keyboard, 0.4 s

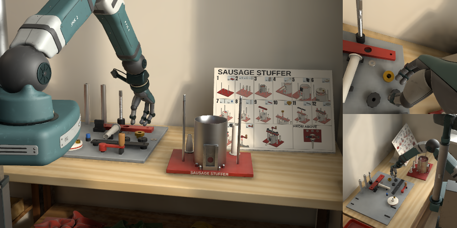R -112 453 1650, -28 96 -3, 65 21 73, 33, tips 15 23 124, 21 71 126, 4 71 125. Base. Camera 1391, 0 25 97, 100 -1 0

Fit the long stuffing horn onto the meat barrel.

> a23 r5 w23 k4 e13 j8
